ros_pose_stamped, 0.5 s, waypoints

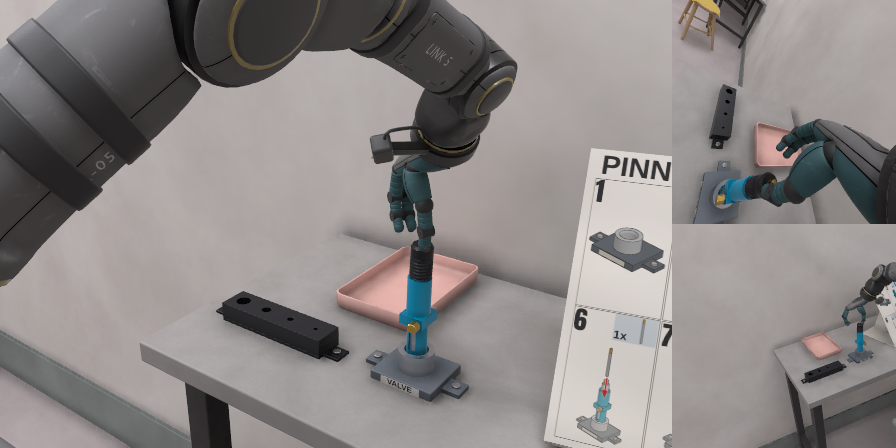R 600 1 974, 0 -3 -100, 65 76 -2, 43, tips 10 10 104, 21 65 105, 6 65 105. Base. Camera -23 -360 1284, 74 55 -39, 59 -80 -1
pose: {position: {x: 0.5997, y: 0.0011, z: 0.9738}, orientation: {x: 0.346, y: 0.938, z: -0.013, w: 0.004}}
gripper: {position: 0.0428}
thumb: {thumb_x: 0.0101, thumb_y: 0.0098, thumb_z: 0.1043}
index: {index_x: 0.0205, index_y: 0.0650, index_z: 0.1053}
middle: {middle_x: 0.0056, middle_y: 0.0654, middle_z: 0.1055}
base: {forward: 0.0000, left: 0.0000, turn_left: 0.000}

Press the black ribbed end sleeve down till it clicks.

pose: {position: {x: 0.5932, y: -0.0077, z: 0.9888}, orientation: {x: 0.344, y: 0.939, z: -0.001, w: 0.001}}
gripper: {position: 0.0349}
thumb: {thumb_x: 0.0160, thumb_y: 0.0174, thumb_z: 0.1048}
index: {index_x: 0.0204, index_y: 0.0643, index_z: 0.1053}
middle: {middle_x: 0.0055, middle_y: 0.0655, middle_z: 0.1054}
base: {forward: -0.0001, left: 0.0000, turn_left: 0.000}
